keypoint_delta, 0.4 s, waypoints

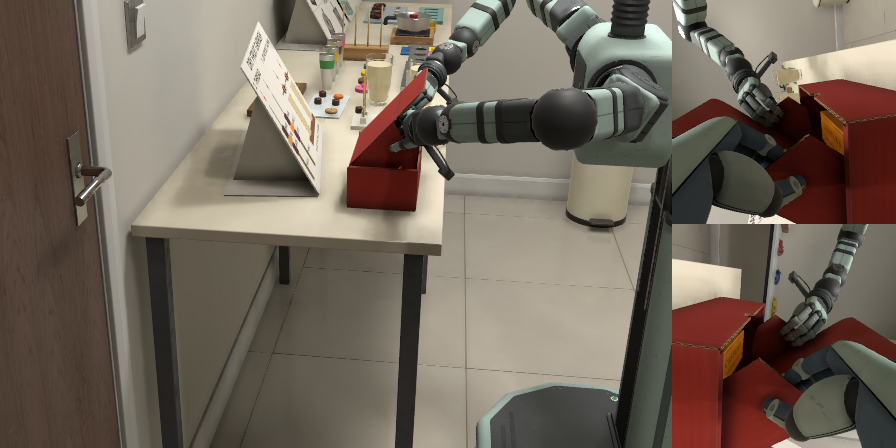R 142 575 1835, -73 61 -30, 13 -30 -94, 0, tips 14 36 102, 17 48 104, 3 48 104, -10 47 102. L 118 574 1646, -61 64 47, -41 26 -88, 0, tips 13 -36 102, 17 -48 105, 4 -48 104, -10 -57 102. Base. Camera 702, 0 41 91, 100 -1 0

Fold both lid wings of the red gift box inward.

R515527498481476503482477503t500503499i500498499m500498499r500498499 L516527499479474502481475502t500498499i500502499m500501499r500500499 B500500500
